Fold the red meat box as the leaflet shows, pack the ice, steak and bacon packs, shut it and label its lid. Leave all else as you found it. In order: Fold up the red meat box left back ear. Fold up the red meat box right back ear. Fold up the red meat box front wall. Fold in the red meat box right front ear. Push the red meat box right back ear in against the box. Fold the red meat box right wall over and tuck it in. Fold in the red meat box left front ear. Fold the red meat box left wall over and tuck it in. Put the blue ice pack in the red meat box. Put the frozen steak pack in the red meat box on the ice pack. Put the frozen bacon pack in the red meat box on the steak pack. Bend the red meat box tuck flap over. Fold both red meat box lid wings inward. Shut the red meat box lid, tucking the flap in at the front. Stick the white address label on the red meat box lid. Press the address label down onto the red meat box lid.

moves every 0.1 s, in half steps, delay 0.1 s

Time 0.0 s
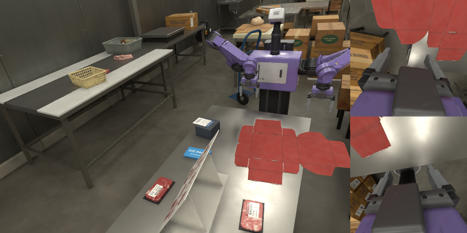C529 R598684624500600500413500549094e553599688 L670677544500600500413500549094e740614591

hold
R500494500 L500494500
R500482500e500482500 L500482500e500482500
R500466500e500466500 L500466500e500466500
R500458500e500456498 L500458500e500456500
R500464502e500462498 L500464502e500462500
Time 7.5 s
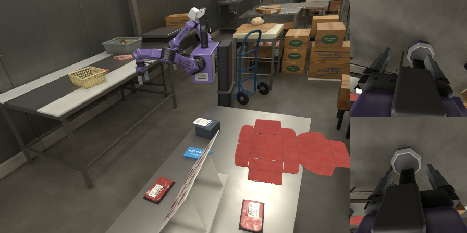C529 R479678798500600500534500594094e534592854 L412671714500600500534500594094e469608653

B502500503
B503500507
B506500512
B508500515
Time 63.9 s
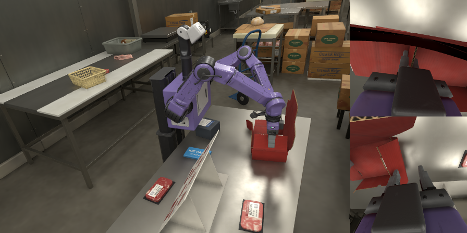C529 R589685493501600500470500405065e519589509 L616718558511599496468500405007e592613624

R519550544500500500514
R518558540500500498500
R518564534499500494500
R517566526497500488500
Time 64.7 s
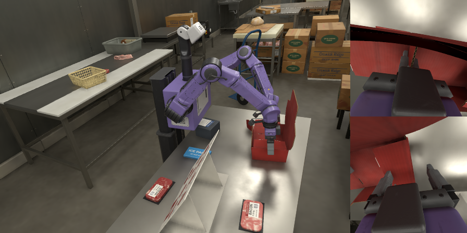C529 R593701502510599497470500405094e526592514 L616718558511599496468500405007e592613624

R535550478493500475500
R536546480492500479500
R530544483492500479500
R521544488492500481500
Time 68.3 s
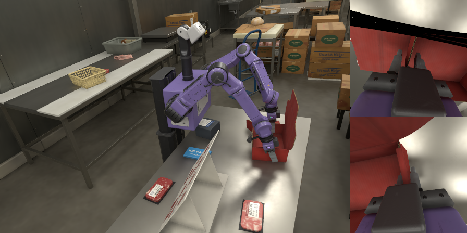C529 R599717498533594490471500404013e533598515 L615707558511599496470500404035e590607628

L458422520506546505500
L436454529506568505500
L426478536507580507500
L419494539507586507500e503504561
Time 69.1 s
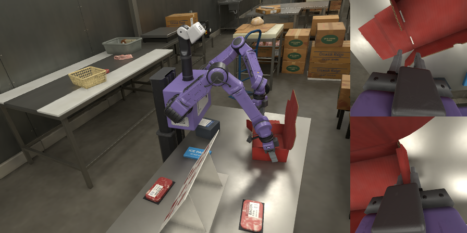C529 R599717498533594489471499404013e533598515 L597694567505600497419502442035e588604644

L417516537508590505500
L422540530506588505500
L429566522506584505500
L436592511504578504500e533550475
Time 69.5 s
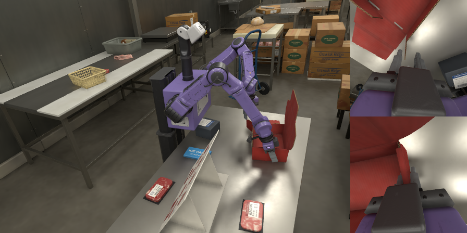C529 R599717498533594489471499404013e533598515 L583695573502600499401502487035e590607650

L445600504502570502500e536556464
L464578502500548502500
L480546500500528500500
L494520499
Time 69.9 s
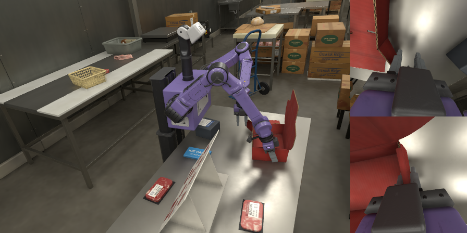C529 R599717498533594489471499404013e533598515 L573710575500600500404500527035e595615645

hold
hold
hold
hold
hold
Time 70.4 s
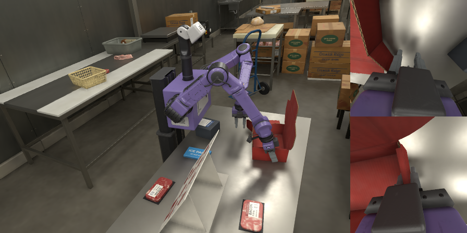C529 R599717498533594489471499404013e533598515 L572711575501600500405501530035e595615644

L508502497
L510504497
L511504495
L508504497
hold
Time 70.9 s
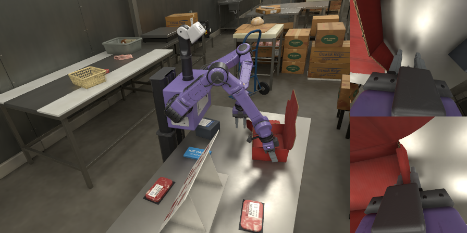C529 R599717498533594489471499404013e533598515 L573711574501600500405501530035e595615644

hold
L516512502500498502465
L529520507
L539528510
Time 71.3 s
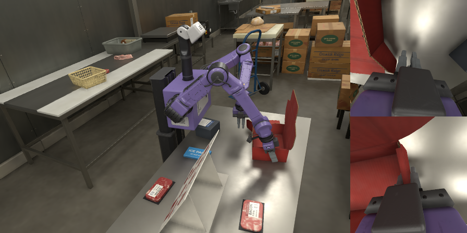C529 R599717498532594489470499404013e533598515 L574712575500600500404500529000e596616645

L545528513500498500500
L552522518500500496500
L566514523497500490500e498510538
L578508523492500479500e495508546
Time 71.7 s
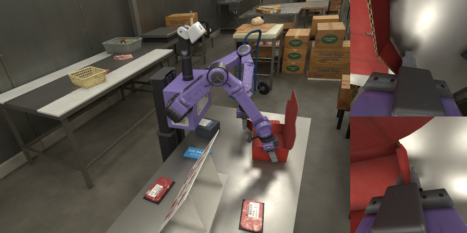C529 R599717498532594489470499404013e533598515 L581716577502600499404502529000e596619648

L587504517487500472500e493506549
L590500502482500478500e494514552
L592496486477500491500e496528554
L586494465479500508500e504534535
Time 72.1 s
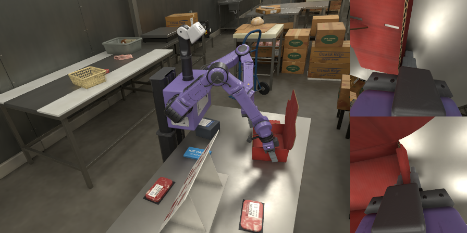C529 R599717498532594489470499405013e533598515 L592716579513599492405515528000e596620654

L578494448484502518500e511536505
L562494432500502522500
L545496420512502521500
L522498412521500514500
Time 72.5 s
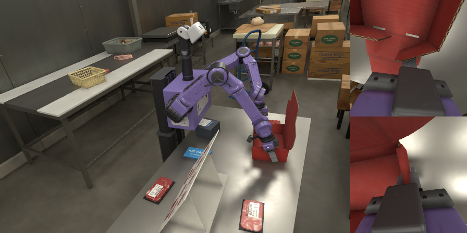C529 R599717498532594489470499405013e533598515 L604715572505599486404509528000e597625657

L502502408523500509500
L481506411520500504500
L467508418514500500500e495500395
L455508433
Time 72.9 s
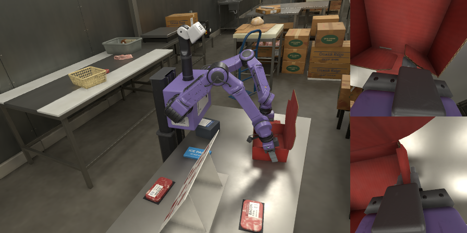C529 R599717498532594489470499405013e533598516 L604714559500600498404500529000e599624637

L449508448
L450506464
L454506475
L469504485
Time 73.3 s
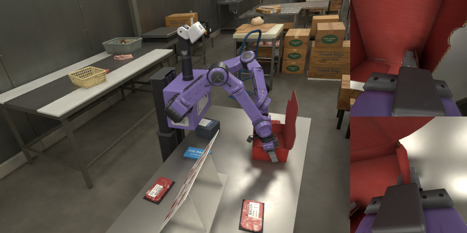C529 R599717498532594489470499405013e533598516 L596715551501600500404501529000e597623626

L487504493
L520502504
L549500515
L571498536500500502500e511510547
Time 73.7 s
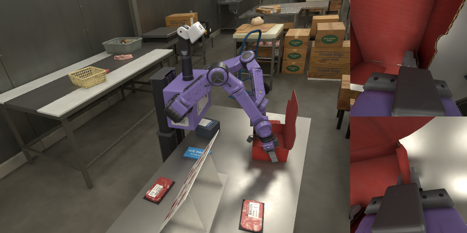C529 R599717498532594489470499405013e533598516 L594715550501600500404501529000e597623625

L575498554498500502500e513512568
L562498573492500503500e513514598
L547496586485500504500
L528494594480500502500
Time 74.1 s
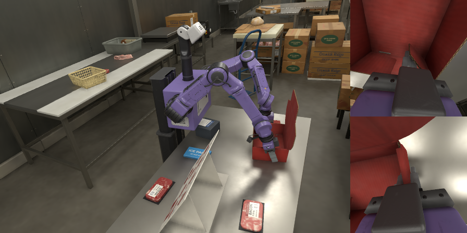C529 R599717498532594489470499405013e533598516 L604714560500600496404501529000e599624638

L512492590478500498500
L503494567482500496500
hold
hold
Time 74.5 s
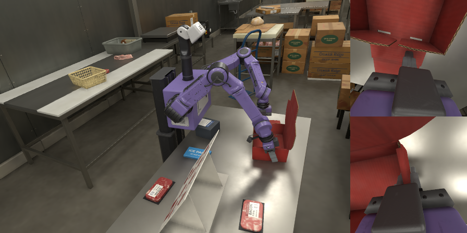C529 R599717498532594489470499405013e533599515 L605713572501599486404505528000e598625654

L502502500
hold
hold
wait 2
L515504514504476502500
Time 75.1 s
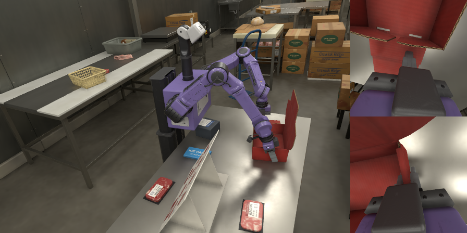C529 R599717498532594489470499405013e533598515 L605713573501599485404505528000e597625657

L527504529506452503500e493490513
L535502544508430503500e490486519
L539502550508422501500
L539502552508420501500
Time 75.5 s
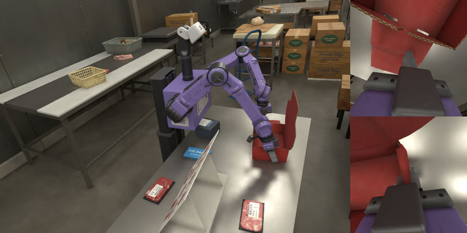C529 R599717498532594489470499405013e533599515 L608713577503599488400504505000e596623658

L538504554510420501500
L538504554510420501500
L538504554510420501500e487478507
L538502554510420501500e489482507
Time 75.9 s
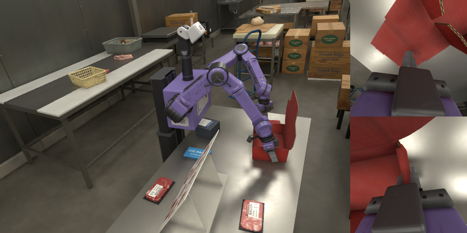C529 R599717499532594489470499405013e533598515 L613713586507600495407504463000e594620661

L538502554510420501500
L539502552510420501500
L537502552510420501500
L537504552508420501500e492484499
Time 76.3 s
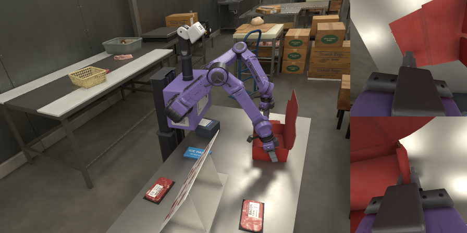C529 R599717499532594489470499405013e533598515 L619713595507600503435507424000e592616661

L535508550508424501500e494490499
L528522537506438501500
L520536522506456501500
L511542507504476500500
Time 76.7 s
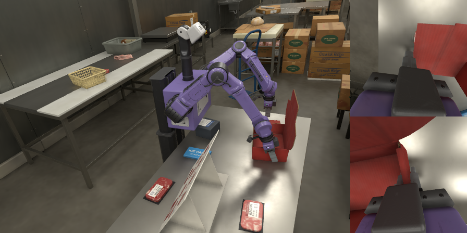C529 R599717499532594489470499405013e533599515 L624715602504600509466510406000e591615661

L506540497
L501528488
L498518482
L498508480
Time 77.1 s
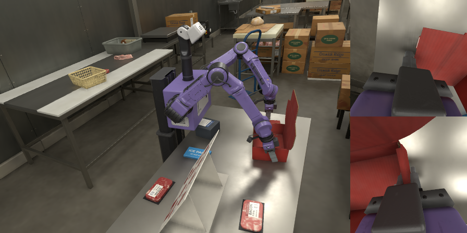C529 R599717499532594489470499405013e533599515 L624719602504599510471511405000e593616657

L497510475
L496510477
L498508482498500502500
L500502486496500504500
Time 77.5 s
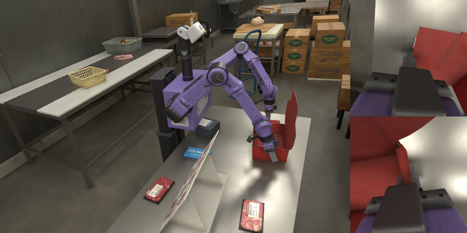C529 R599717499532594489470499404013e533599515 L623719600504599511471512405000e593615655

L502492486492500503500
L502484486485500504500e494508538
L502476486477500506500
L500472484467500510500
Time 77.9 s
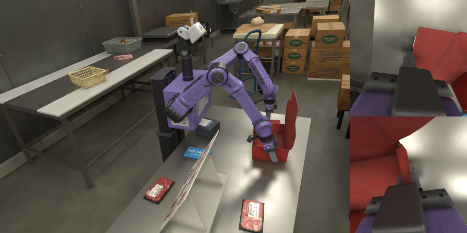C529 R599717499532594489470499404013e533599515 L623718600503600508471508405000e593615657

L500472482459500512500
L498476480454500515500
L498478478450500515500
L498480478450500515500
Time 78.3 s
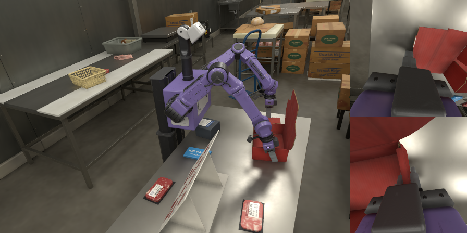C529 R599717499532594489470499404013e533599515 L623713599496599485471485406000e590621672

L497478475452500515500
L497468475465500510500
L497456474e485514529
L495444469496500502500e494490503
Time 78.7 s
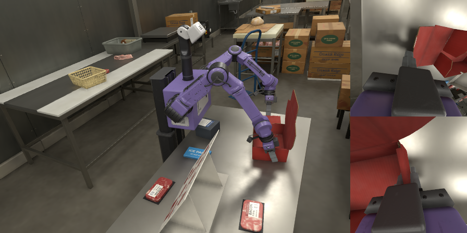C529 R599717499532594489470499405013e533599515 L622709597490594466473465410000e587626680

L494438465506500499500
L492434459512500497500
L491434453515502496500
L488434444517502496500
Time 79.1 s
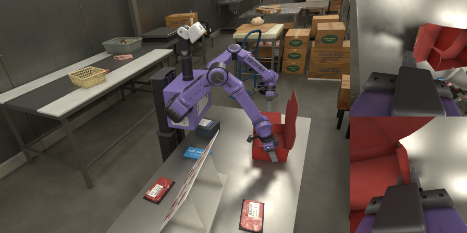C529 R599717499532594489470499405013e533599515 L621698592491595470472468409000e586621677

L487438438519502496500
L485442432519500494500
L484448430521500494500e505440414
L482458428525500493500e505444402
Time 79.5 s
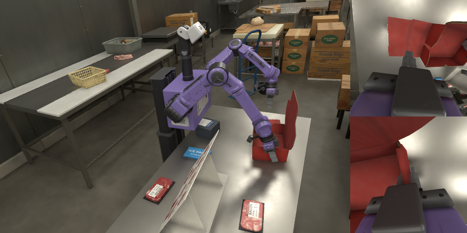C529 R599717499532594489470499405013e533599515 L618688583494598479471479407000e587611666

L482466426529500493500e502446390
L482480424531500491500e499452381
L482490426529500491500
L488500446521500494500
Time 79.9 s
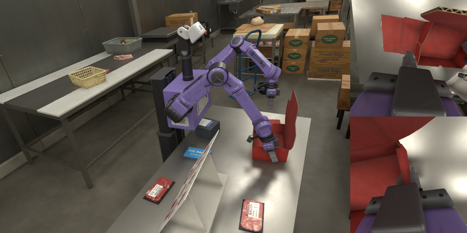C529 R599717499532594489470499405013e533598516 L614684572499600495471495405000e587603648

L496504467
hold
hold
hold
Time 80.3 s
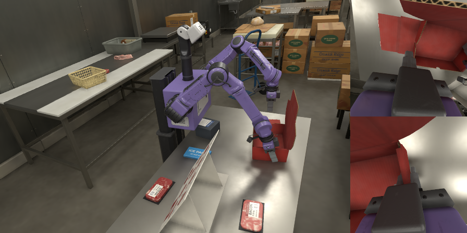C529 R599717499532594489470499405013e533598515 L613684568500600500471500404000e587602642

hold
L514510534502500500500
L525516569504500498500
L535524600506500499500e498510576
L538526611506500499500e495516584
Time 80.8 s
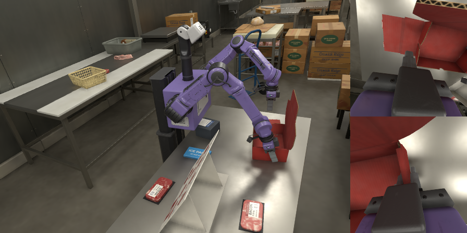C529 R599717499532594489470499405013e533598515 L615685576501600501471501404000e586602648

L540528613508500499500e495520584
L538528613e491522582
L536532611508500499500e490522577
L533540602e491526567
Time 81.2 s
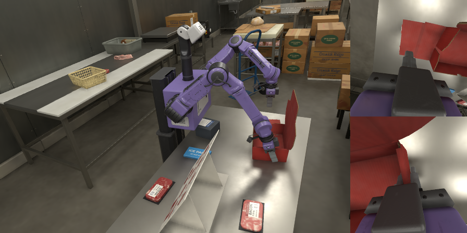C529 R599717499532594489470499405013e533598515 L620689591502600504470504405000e586604658

L528554575e499528546
L519570546504500500500e510530523
L512582519e520530500
L507586507e523530488
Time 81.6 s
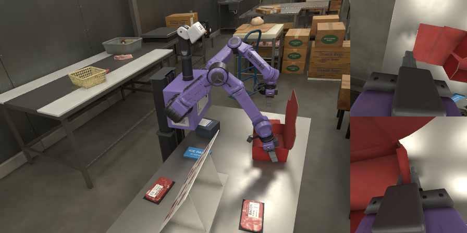C529 R599717499532594489470499405013e533598515 L624698604502600506470506405000e586610667

L504588500e526530485
L504588498e526532483
L504582496e524530483
L504574496e522530482
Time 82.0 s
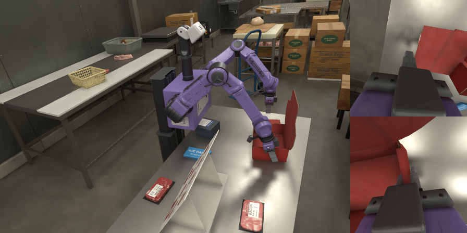C529 R599717499532594489470499405013e533598515 L624711604502600507471507405000e590614664

L503556494
L499538490
L498522484
L496512477
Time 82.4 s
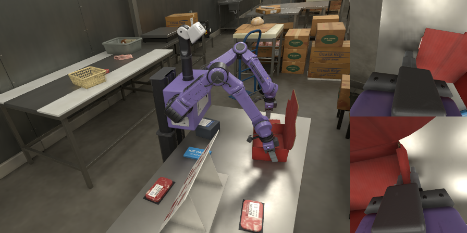C529 R599717499532594489470499405013e533598515 L624719603502600507471507405000e593617662

L497506475
L499504476
L500504482
L502502486
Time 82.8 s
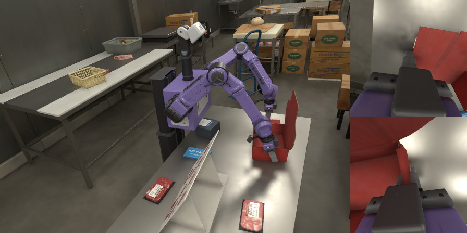C529 R599717499532594489470499405013e533598515 L623719601502600507470507405000e593617659

L500492486488498503500
L500480484477498508500
L500472482463500510500
L500472480456500513500e478540588
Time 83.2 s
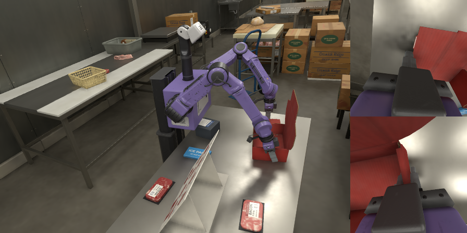C529 R599717499532594489470499405013e533598515 L623717600501600501471501404000e593617661

L500478482454500515500
L500480482454500515500
L500480482456500513500
L498474480460500512500
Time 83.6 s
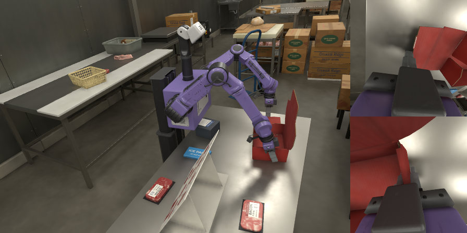C529 R599717499532594489470499405013e533599515 L622713598492597476471475408000e588625676

L498464478
L499452476
L497442474500500500500
L496438467508500497500e500466482
